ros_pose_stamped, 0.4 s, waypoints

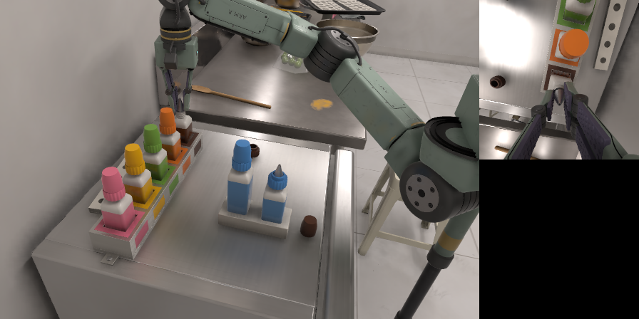R 784 -121 148, 0 0 -100, 97 23 0, 15. Base. Camera 466 581 538, 19 -79 -58, -96 -26 5
pose: {position: {x: 0.7837, y: -0.1208, z: 0.1476}, orientation: {x: -0.619, y: -0.786, z: 0.002, w: 0.001}}
gripper: {position: 0.0149}
base: {forward: 0.0000, left: 0.0000, turn_left: 0.000}

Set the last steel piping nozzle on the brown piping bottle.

pose: {position: {x: 0.7840, y: -0.1204, z: 0.1469}, orientation: {x: -0.619, y: -0.786, z: 0.002, w: 0.001}}
gripper: {position: 0.0270}
base: {forward: -0.0001, left: 0.0009, turn_left: 0.000}
